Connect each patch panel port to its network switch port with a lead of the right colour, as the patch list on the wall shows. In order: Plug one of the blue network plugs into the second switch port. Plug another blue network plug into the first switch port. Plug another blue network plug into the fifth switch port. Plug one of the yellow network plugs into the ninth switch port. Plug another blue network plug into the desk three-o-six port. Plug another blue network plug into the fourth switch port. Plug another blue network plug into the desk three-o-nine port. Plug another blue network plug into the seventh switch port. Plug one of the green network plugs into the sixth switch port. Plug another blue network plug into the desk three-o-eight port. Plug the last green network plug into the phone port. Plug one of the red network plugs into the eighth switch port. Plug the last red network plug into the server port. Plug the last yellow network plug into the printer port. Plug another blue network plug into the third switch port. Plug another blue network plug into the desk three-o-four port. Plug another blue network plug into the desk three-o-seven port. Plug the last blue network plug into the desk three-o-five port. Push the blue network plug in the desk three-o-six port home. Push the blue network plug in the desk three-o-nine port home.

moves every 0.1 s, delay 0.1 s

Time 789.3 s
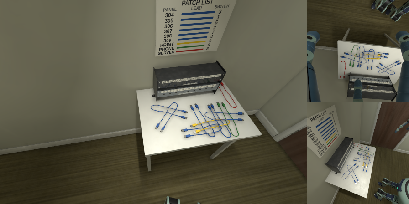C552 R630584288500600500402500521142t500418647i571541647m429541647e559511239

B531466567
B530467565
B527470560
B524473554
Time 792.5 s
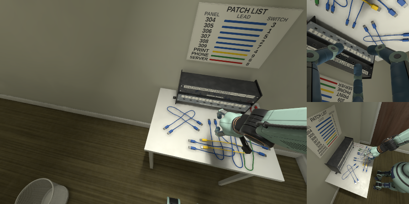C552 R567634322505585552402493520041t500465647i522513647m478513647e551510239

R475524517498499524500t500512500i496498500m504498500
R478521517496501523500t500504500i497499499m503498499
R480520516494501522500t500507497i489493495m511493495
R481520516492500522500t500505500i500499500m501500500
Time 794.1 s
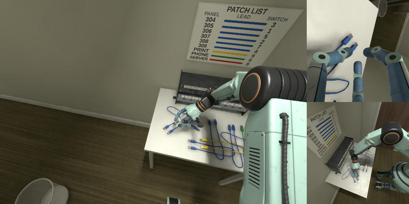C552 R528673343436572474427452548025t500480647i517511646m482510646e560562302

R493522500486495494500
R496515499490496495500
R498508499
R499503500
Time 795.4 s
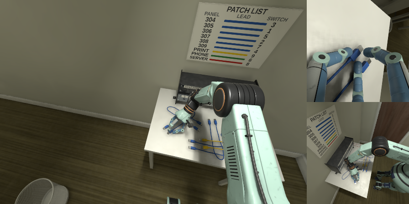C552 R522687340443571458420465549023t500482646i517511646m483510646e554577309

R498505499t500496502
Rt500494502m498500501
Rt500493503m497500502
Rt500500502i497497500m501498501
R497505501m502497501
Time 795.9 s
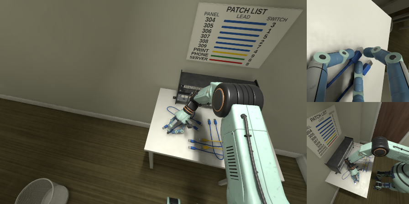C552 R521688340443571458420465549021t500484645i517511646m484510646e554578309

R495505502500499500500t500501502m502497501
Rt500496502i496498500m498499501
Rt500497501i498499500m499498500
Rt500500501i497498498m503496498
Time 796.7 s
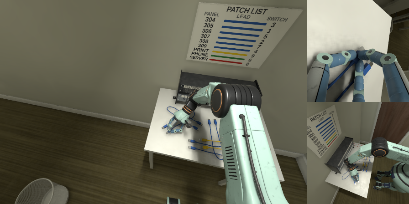C552 R520688340444571457419465548008t500488644i507504643m489510646e553579310

R503486504500503501500t500512494i488494492m518485487
R504472507500512501500t500511495i493497496m515487490
R504462509500522501500t500509496i499500500m512488492
R503457509500529501500
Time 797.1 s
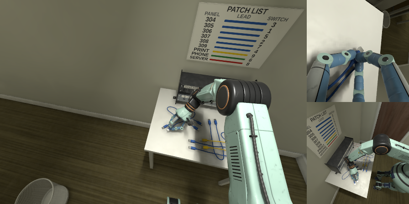C552 R521678343437570468429464561005t500488645i503502641m489510646e556568306

R503457509500532501500
R506463510500533502500m512487491
R510470510500533502500
R513480509500532502500
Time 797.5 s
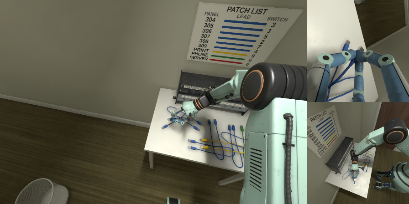C552 R524662348428569502467463587005t500487645i504502641m489509646e560549295

R516488509501532501500
R518492509501532501500i500499500m512486491
R518493509501532501500t500511494i499499500m512485490
R518494509501533501500t500510495i501500501m511486491
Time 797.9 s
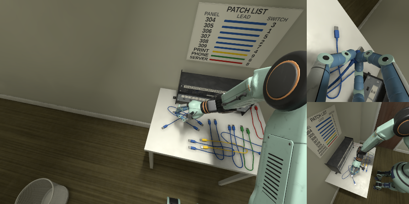C552 R531657353436568536512462592005t500487645i504502641m489509646e562540287

R518494509501532501500t500512493i498499499m513485489
R518494510501532501500t499514493i496497498m515484488
R517493510501533501500t499515491i494496496m517482486
R516494510501533501500
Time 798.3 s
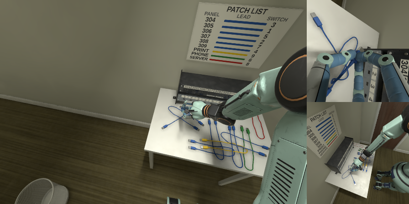C552 R540655358459567562553462576005t500488645i504502641m489509646e559534283

R517494511502533501500t499515491i495496497
R517499513502533501500
R516507516501532500500
R513521519501528500500
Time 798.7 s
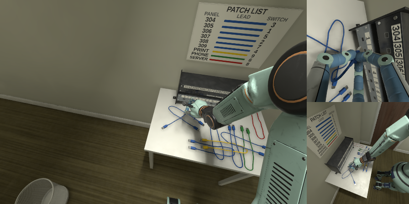C552 R548655364492565575583463542004t500488645i503502641m489509646e553534283

R510533522501525500500
R508536522501520499500t499515491i497497497m517481485
R506533522501514499500
R505520522501508499500
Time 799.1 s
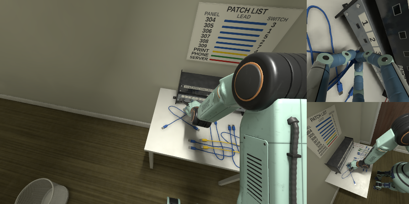C552 R553669372514565575591462515004t500488645i503502641m489509646e547547295

R504507520
R502501512t499515492i498497499
R501500504501500500500t499510495i505502503m511484490
Rt499510495
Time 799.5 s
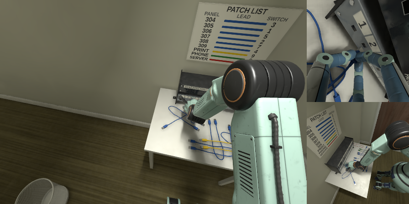C552 R554671378517564575592462512005t500487645i504502641m489509646e547550297

Rt499512493
Rt499509495i497499498m510488493
Rt500507497i497500498m507490495
hold
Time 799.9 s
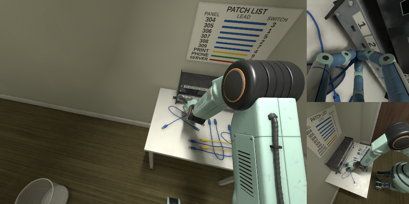C552 R554671378517564575592462512006t500487645i505502642m488509646e547550297

hold
hold
hold
hold
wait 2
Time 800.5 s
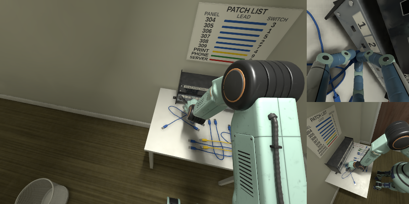C552 R554671378517564575592462512006t500487646i504503641m488509646e547550297

hold
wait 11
Rt500508495m506490495
hold
hold
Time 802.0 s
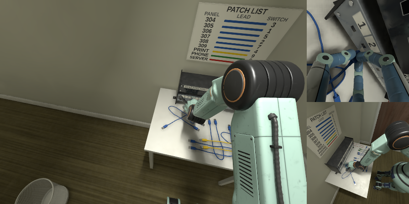C552 R554671378517564575592462512006t500487645i504503641m488509646e547550297

hold
hold
hold
hold
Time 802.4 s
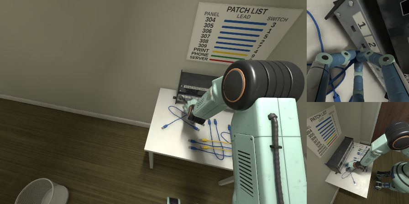C552 R554671378517564575592462512006t500487644i504503641m487509646e547550297

hold
R500500501499500499500
R498500502497502497500
R497500503496504495500
R498500504497503496500
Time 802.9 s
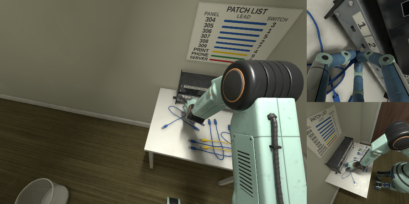C552 R554671378520566573591460512007t500487644i504503641m487509646e545550297

R499500505
R501500506
R502500506
R502500505
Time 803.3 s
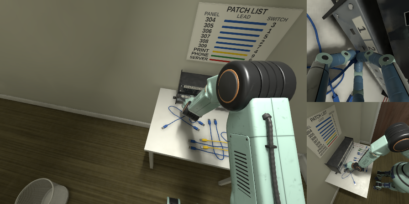C552 R554671381523567571590458511007t500487644i504503641m487508646e544551298

R501500506m510490493
R501500507t499509496i497497498m514489492
R501500507t499510496i495496497m517488490
R501501505t499511495i493495495m518487488
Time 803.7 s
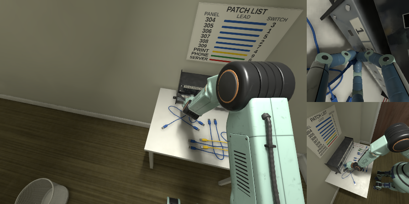C552 R554671382523567571590458511006t500488644i504502641m486508646e545552298

Rt499513494i492496495m519485487
Rt499514492m519484486
Rt499514492
R501501501t499514492
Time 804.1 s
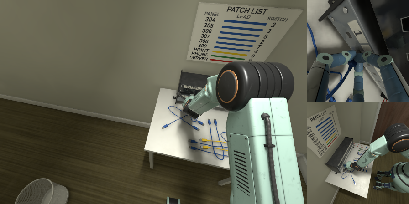C552 R554671383523567571590458511003t500488644i501501640m488509646e545552298

R500500497
R499500494
R498501492t499512494i497498497m515485489
R498500493t499509496i500500499m512487492
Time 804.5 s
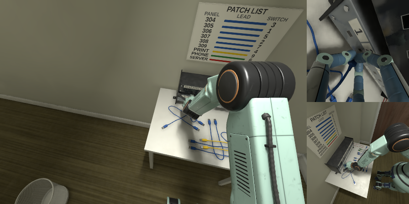C552 R554671381523566571590458511003t500488644i501501640m488509646e544551298

R499500496
Rt499510495
Rt499508496i503502502m509489493
Rt499506497i506503504m507490495
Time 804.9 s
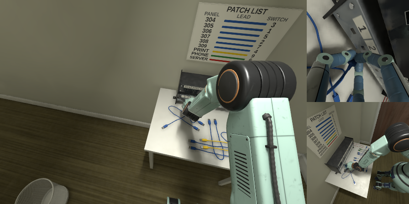C552 R554671380523566571590457511004t500488645i502501639m488509646e544551298

Ri503502503m508491495
Ri501501501
hold
hold
hold
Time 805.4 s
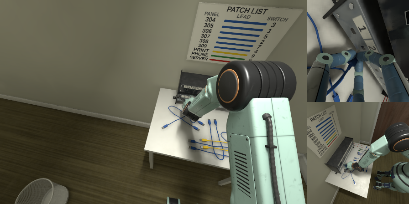C552 R554671380523566571590457511007t500487645i505503642m488509646e544551298

R501500501503501500500
R502499502506501500500
R502499503507501500500
R502500503507502501500
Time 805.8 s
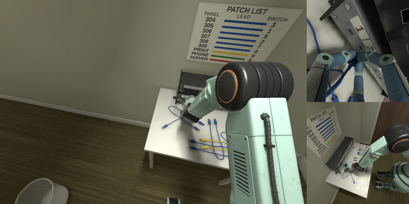C552 R554671381524561575590457507007t500487645i505503642m488509646e544552298

R501501501505501500500
R500500500
hold
hold
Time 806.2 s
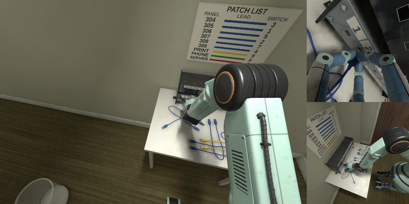C552 R555671381524558578590457504007t500487645i505503642m488509646e544554299

hold
hold
R500500502
R501500503
R501501504
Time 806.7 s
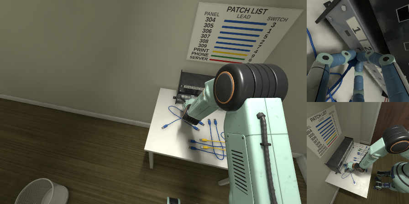C552 R555671382525558578590457504007t500487645i505503642m488509646e544554299

R501500504
hold
R500500501t500507496i499499499m509490494
Rt500509496i497498498m511488493
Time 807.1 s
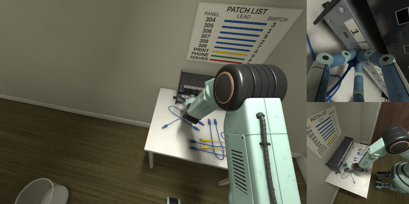C552 R555671383525558578590457504007t500487645i505503642m488509646e544554300

Rt500507496i499499499m509490494
Rt499510495i497498498m511488492
R501500502t499511494i496497497m513486490
R501500504t499510495i498499499m511488492
R501500505t499511494i497498498m513487491
